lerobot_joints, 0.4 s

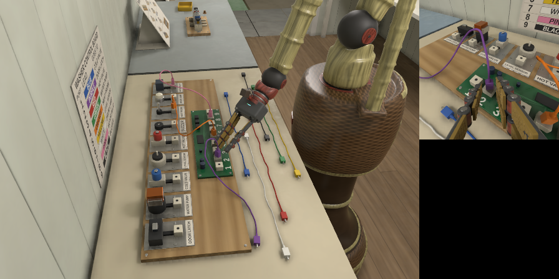R joints -28 -27 94 93 149 37 11, 441 318 77, 52 63 -58, 78 -63 1, 27. Torso joints 275. Base. Camera 344 1217 807, 13 -78 -62, -99 -15 -1
{"j1.pos": -28.0, "j2.pos": -26.9, "j3.pos": 94.0, "j4.pos": 93.2, "j5.pos": 149.0, "j6.pos": 37.4, "j7.pos": 11.4, "grip.pos": 21, "t1.pos": 275.0, "forward.pos": 0.0, "left.pos": 0.0, "turn_left.pos": 0.0}

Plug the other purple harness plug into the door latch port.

{"j1.pos": -18.2, "j2.pos": -23.3, "j3.pos": 83.0, "j4.pos": 99.4, "j5.pos": 112.5, "j6.pos": 47.1, "j7.pos": 18.6, "grip.pos": 27, "t1.pos": 275.1, "forward.pos": 0.0, "left.pos": 0.0, "turn_left.pos": 0.0}
